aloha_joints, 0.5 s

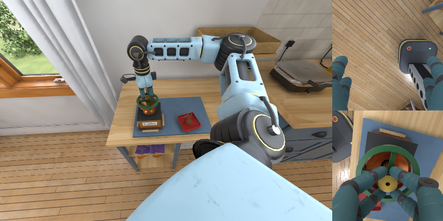R joints 111 63 -108 106 -81 88 -111, 462 -288 991, 0 0 -100, 88 -47 0, 2, tips 19 -8 131, 19 10 132, -19 11 131, -19 -11 131. L joints -55 84 76 128 -79 109 -56, 328 374 1045, 0 0 -100, 0 -100 0, 112, tips 19 66 131, 19 -66 131, -19 -66 131, -19 66 131. Torso joints 681. Base. Head -46 50. Camera 106 -55 1377, 45 -46 -76, -72 -70 0
[-0.962, 1.468, 1.335, 2.233, -1.383, 1.897, -0.973, 1.00, 0.019, 0.066, 0.131, 0.019, -0.066, 0.131, -0.019, -0.066, 0.131, -0.019, 0.066, 0.131, 1.940, 1.097, -1.881, 1.846, -1.410, 1.544, -1.931, 0.02, 0.019, -0.008, 0.131, 0.019, 0.010, 0.132, -0.019, 0.011, 0.131, -0.019, -0.011, 0.131, 0.681, 0.000, 0.000, 0.000, -0.800, 0.867]

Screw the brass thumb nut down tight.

[-0.961, 1.468, 1.337, 2.233, -1.381, 1.900, -0.973, 1.00, 0.019, 0.066, 0.131, 0.019, -0.066, 0.131, -0.019, -0.066, 0.131, -0.019, 0.066, 0.131, 1.986, 1.088, -1.933, 1.843, -1.388, 1.531, -1.021, 0.00, 0.019, 0.002, 0.125, 0.019, -0.007, 0.123, -0.019, -0.007, 0.122, -0.019, 0.005, 0.123, 0.680, 0.000, 0.000, 0.000, -0.800, 0.868]
